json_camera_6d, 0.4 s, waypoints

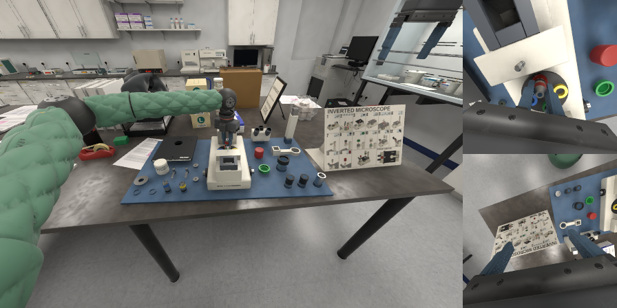R 508 -295 455, 0 80 60, -100 2 -2, 110. L -20 -59 764, 0 80 60, 87 29 -39, 23. Base. Head -1 36. Camera 1416, 0 -80 -60
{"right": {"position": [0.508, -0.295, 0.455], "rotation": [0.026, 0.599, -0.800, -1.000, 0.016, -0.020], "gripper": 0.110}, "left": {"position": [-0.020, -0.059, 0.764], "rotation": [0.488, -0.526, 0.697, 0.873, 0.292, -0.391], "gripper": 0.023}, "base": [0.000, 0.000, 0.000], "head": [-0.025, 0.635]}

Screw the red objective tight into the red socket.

{"right": {"position": [0.508, -0.295, 0.456], "rotation": [0.026, 0.600, -0.800, -1.000, 0.017, -0.020], "gripper": 0.110}, "left": {"position": [-0.021, -0.058, 0.765], "rotation": [0.454, -0.534, 0.713, 0.891, 0.272, -0.363], "gripper": 0.035}, "base": [0.000, 0.000, 0.000], "head": [-0.026, 0.635]}
